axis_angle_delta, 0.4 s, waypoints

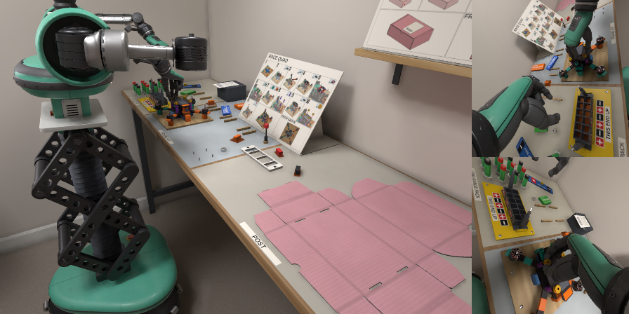R 360 133 92, 0 -1 -100, 73 68 0, 7, tips 15 35 124, 23 59 125, 6 56 124, -10 42 57, -22 41 52. L 384 353 185, 0 0 -100, -64 77 0, 21, tips 15 -22 125, 16 -72 125, 6 -44 75, -10 -40 66, -21 -39 60. Base. Camera 2 -1163 494, 40 79 -47, 89 -46 -1

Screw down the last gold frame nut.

right position: -0.2 0.1 0.0; rotation: 0.00 -0.01 -1.00 40.6; gripper: 0.0; thumb: 0.1 0.8 -0.2; index: -0.1 -0.6 -0.2; middle: 0.0 -0.4 -0.2; ring: -0.1 0.1 -0.1; little: 0.0 0.0 0.0
left position: 0.0 0.0 0.0; rotation: 0.97 -0.11 0.20 0.2; gripper: 2.2; thumb: 0.0 0.0 0.0; index: 0.0 0.1 0.0; middle: 0.0 0.0 0.1; ring: 0.0 0.0 0.0; little: 0.0 0.0 0.0
base: 0.0 0.0 0.0
